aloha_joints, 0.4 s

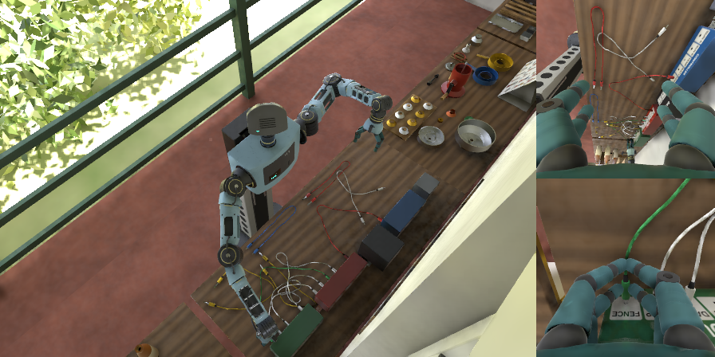R joints 58 49 -64 41 75 -79 -102, 514 -510 849, -6 0 -100, -1 100 0, 0, tips 19 -4 131, 19 6 132, -19 11 131, -19 -10 130. L joints 97 109 -76 121 114 -103 -153, 302 408 1137, 5 -26 -96, 98 17 0, 88, tips 19 52 131, 19 -52 131, -19 -52 131, -19 52 131. Torso joints 759. Base. Camera 780 -661 2594, -40 35 -85, 71 70 -5
[1.698, 1.906, -1.322, 2.118, 1.983, -1.790, -2.664, 0.79, 0.019, 0.052, 0.131, 0.019, -0.052, 0.131, -0.019, -0.052, 0.131, -0.019, 0.052, 0.131, 1.017, 0.855, -1.117, 0.708, 1.310, -1.376, -1.778, 0.00, 0.019, -0.004, 0.131, 0.019, 0.006, 0.132, -0.019, 0.011, 0.131, -0.019, -0.010, 0.130, 0.759, 0.000, 0.000, 0.000]

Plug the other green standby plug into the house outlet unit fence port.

[1.697, 1.902, -1.323, 2.116, 1.982, -1.789, -2.663, 0.79, 0.019, 0.052, 0.132, 0.019, -0.052, 0.131, -0.019, -0.052, 0.131, -0.019, 0.052, 0.131, 1.044, 0.810, -1.120, 0.627, 1.301, -1.375, -1.811, 0.00, 0.019, 0.015, 0.121, 0.019, -0.022, 0.114, -0.019, -0.016, 0.116, -0.019, 0.015, 0.117, 0.759, 0.000, 0.000, 0.000]
